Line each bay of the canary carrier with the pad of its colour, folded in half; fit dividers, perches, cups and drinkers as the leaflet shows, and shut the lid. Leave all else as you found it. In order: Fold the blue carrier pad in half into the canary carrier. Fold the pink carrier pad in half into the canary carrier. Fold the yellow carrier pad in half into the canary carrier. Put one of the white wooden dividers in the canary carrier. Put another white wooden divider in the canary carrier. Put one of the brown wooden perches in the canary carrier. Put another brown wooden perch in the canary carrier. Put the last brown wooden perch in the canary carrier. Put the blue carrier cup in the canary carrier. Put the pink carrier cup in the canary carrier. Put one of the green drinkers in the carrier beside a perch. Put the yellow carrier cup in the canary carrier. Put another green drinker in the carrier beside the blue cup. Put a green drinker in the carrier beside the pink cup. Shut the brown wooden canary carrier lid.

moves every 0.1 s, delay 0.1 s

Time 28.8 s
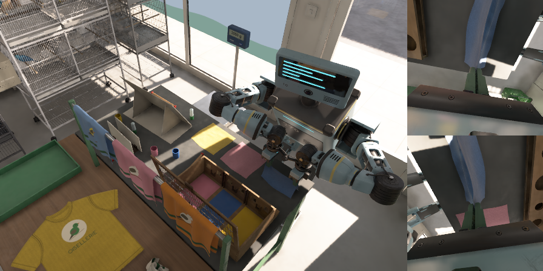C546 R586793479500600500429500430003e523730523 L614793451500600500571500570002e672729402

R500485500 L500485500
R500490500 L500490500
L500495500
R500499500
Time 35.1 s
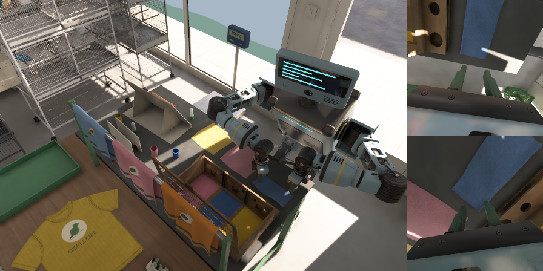C546 R573803466502600497515497401040e520739525 L608785439500600499571500570039e675726402

R503499502499482500500 L511485505
R503500502499481500500 L510484505
R502501503500481500500 L510484505
R502501502500482500500 L510484505
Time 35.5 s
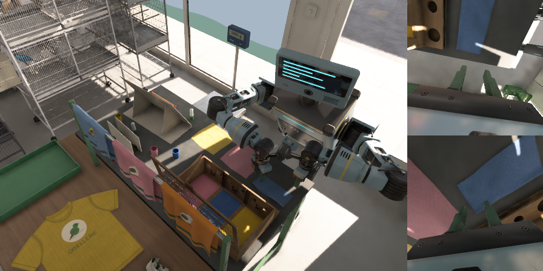C546 R574803467503600496542495410040e520739525 L613778442500600499571500570039e679723402

R503507502499482500500 L511484505
R503513503499483500500 L511486505
R502515502499486501500e500505499 L508489504e509492502
R501515501499491501500 L505492502
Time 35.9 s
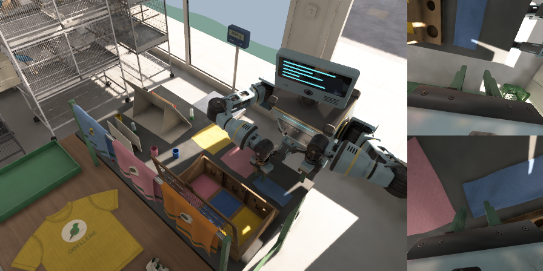C546 R575807468504600496565495424040e519741525 L618771444500600499571500570039e683720403

R501511501500496500500 L503495501
R500508500
R500506500
R500504500
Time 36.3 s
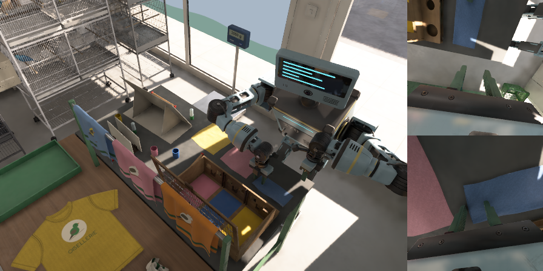C546 R575811468504600497569495428040e520743525 L619770444500600499571500570039e684718404

R500503500
R500503500
hold
hold
R501503499500500500493
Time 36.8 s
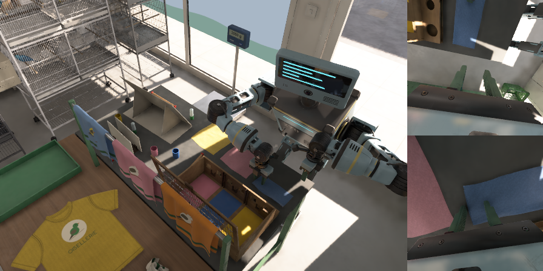C546 R575812468504600497569495428040e520744525 L619770444500600500571500570039e684719404

R502503497500500500485
R503503496
R505503495499500499476
R506502494
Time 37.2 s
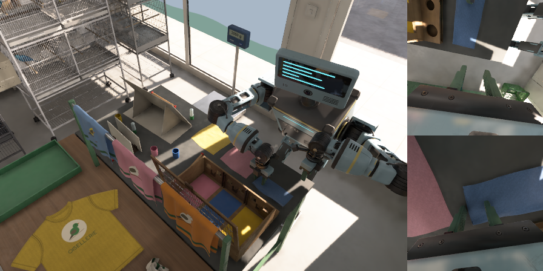C546 R575812468502600498569497428041e520744524 L619770444500600499571500570039e684719404

R506502494499500498468
R504502495499500499500
R502502497499500500492
R502503498500500500494
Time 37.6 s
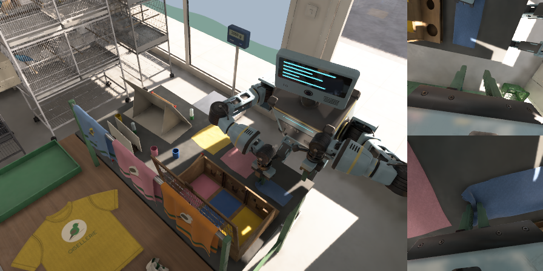C546 R578812466503600497569495428010e522744522 L619770444500600500571500570039e684719404

R502503497500500499495
R502503498500500499495
hold
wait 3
R502495498500501500500
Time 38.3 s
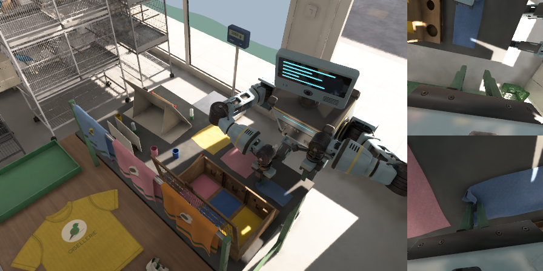C546 R578812465504600497569495428010e522745521 L619770444500600499571500570039e684719404

R503486496500502501500
R503476495501503501500
R502469496502503501500e505479495
R502466496502504501500
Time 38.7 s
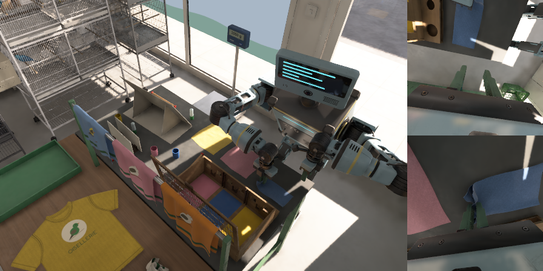C546 R579807464503600497568496426008e523741520 L619770444500600500571500570039e684719404

R502467495502505502500
R501468495501506501500
R499467495501508501500
R497467496501511501500e504479501
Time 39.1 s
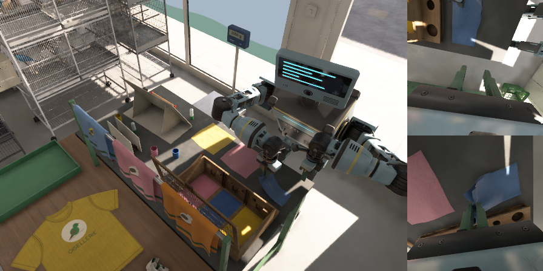C546 R580792462501600499562499421008e526733518 L619770444500600500571500570039e684718404

R495467496501514500500e504479502
R495468496500516500500e503482503
R494468496500516500500e504481503
R494468496500516500500
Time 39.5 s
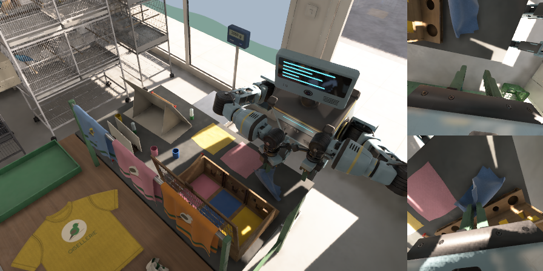C546 R578777460500600500545500411009e527724519 L619770444500600500571500570039e684719404

R494469495500516500500
R492473495499515500500
R490476496498515501500
R488479496497515501500
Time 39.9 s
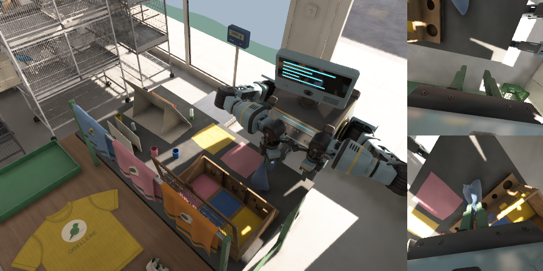C546 R575764458500600499522499402009e529717520 L619770444500600500571500570039e684718404

R488481495496515501500
R487483495496515502500e501487508
R486483496496515502500e501486509
R486483496496515502500 L500500500
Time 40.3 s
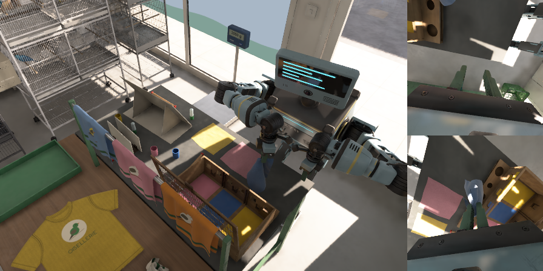C546 R569755456497600494499494400009e529712523 L619770444500600500571500570039e684719404

R487483495496515502500
R487483495496515502500
R486483496496515502500
R486483496496515502500
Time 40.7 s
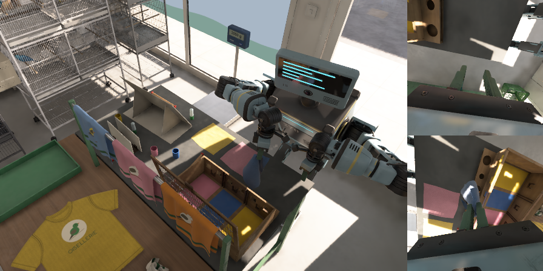C546 R564748454492599489476487404009e530707526 L619770444500600500571500570039e684719404

R487484496496514502500
R490487497496511502500
R493492498498508501500
R496496499499504500500e502495502
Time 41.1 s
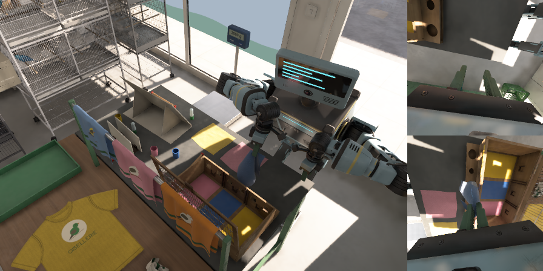C546 R558741452486598485458481412008e531703528 L619770444500600500571500570039e684719404

hold
hold
hold
hold
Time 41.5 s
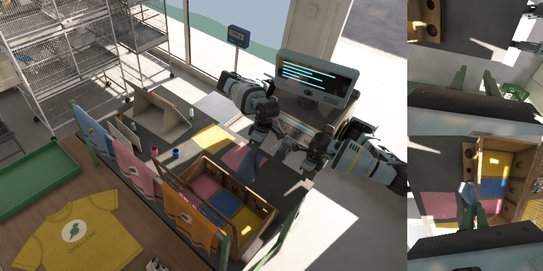C546 R557740452486598485454480413008e531702528 L619770444500600500571500570039e684719404

hold
hold
hold
hold
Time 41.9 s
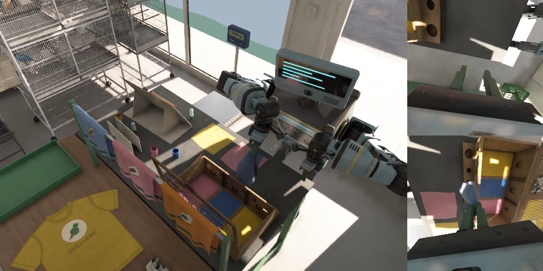C546 R557740452486598485454480413008e531702528 L619770444500600500571500570039e684719404

hold
hold
hold
hold
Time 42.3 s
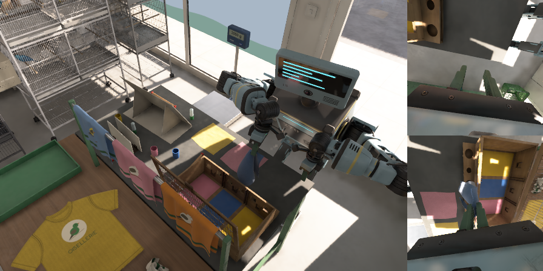C546 R557740452486598485455480413008e531702528 L619770444500600500571500570039e684719404

hold
hold
hold
hold
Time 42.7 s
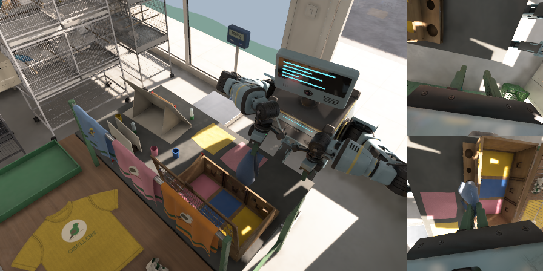C546 R557740452486598485454480413008e531702528 L619770444500600500571500570039e684719404

hold
hold
hold
hold
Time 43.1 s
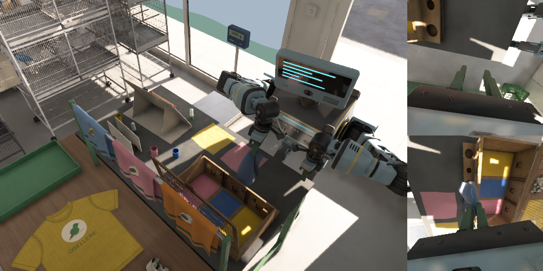C546 R557740452486598485455480413008e531702528 L619770444500600500571500570039e684719404

hold
hold
hold
hold
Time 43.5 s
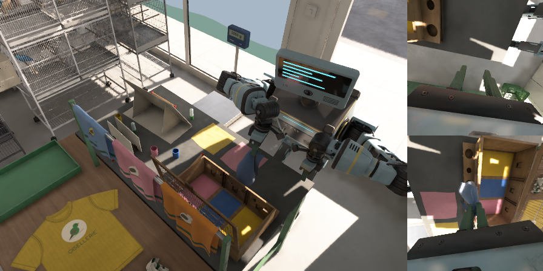C546 R557740452486598485455480413008e531702528 L619770444500600500571500570039e684719404

hold
hold
hold
hold
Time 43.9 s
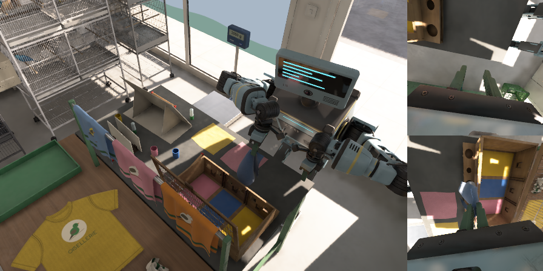C546 R557740452486598485455480413008e531702528 L619770444500600500571500570039e684719404

hold
hold
hold
hold
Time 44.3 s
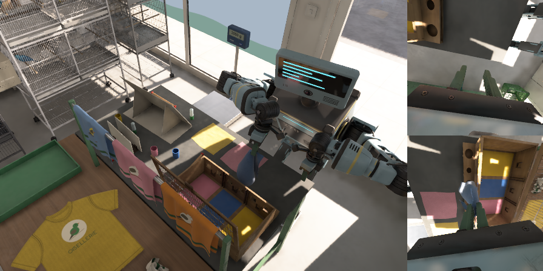C546 R557740452486598485455480413008e531702528 L619770444500600500571500570039e684719404

hold
hold
hold
hold
